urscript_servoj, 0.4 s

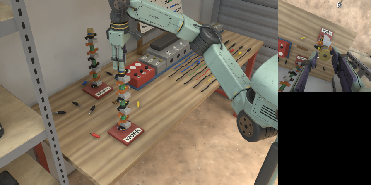R joints 18 112 -69 73 -74 116 -149, 726 196 1097, 0 0 -100, -53 85 0, 39. Torso joints 614. Base. Camera -54 735 1674, 62 -50 -61, -63 -78 0
servoj([0.3216, 1.9518, -1.1971, 1.2797, -1.2832, 2.0176, -2.6002])
rq_move(172)
set_torso([0.614])
set_base([0.000, 0.000, 0.0000])

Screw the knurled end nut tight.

servoj([0.3274, 1.9680, -1.2180, 1.2789, -1.2623, 2.0019, -2.3547])
rq_move(199)
